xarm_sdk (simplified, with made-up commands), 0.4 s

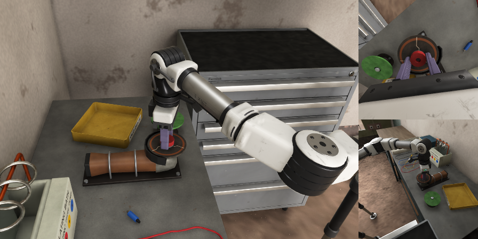R 799 -159 108, 0 0 -100, 30 95 0, 39. Base. Camera 862 466 625, -12 -80 -58, -99 12 4
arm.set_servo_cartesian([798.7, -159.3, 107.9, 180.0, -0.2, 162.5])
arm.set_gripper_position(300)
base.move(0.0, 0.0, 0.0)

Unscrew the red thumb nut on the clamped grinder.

arm.set_servo_cartesian([798.8, -158.9, 108.0, 179.5, 0.1, 215.8])
arm.set_gripper_position(223)
base.move(0.1, 0.0, 0.0)
